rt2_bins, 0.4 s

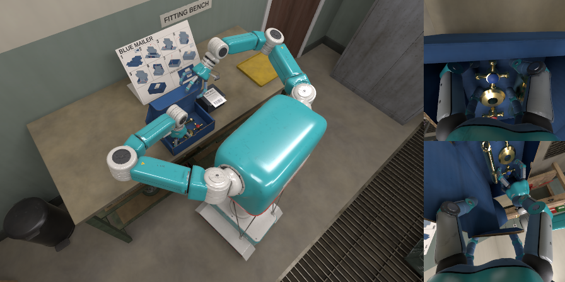R 450 11 1055, 10 71 -70, -36 68 64, 83, tips 0 -45 123, 47 0 123, 0 51 123, -47 0 123. L 399 155 859, 12 -2 -99, 79 61 8, 67, tips 0 41 123, 41 0 123, 0 -40 123, -41 0 123. Base. Camera -107 496 1820, 33 -40 -85, -73 -69 3

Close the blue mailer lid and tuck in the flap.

0 130 119 103 129 136 119 108 128 129 128 126 128 128 128 127 128 130 128 128 128 128 128 128 128 128 108 128 128 128 128 128 128 128 127 128 128 128 129 128 128 128
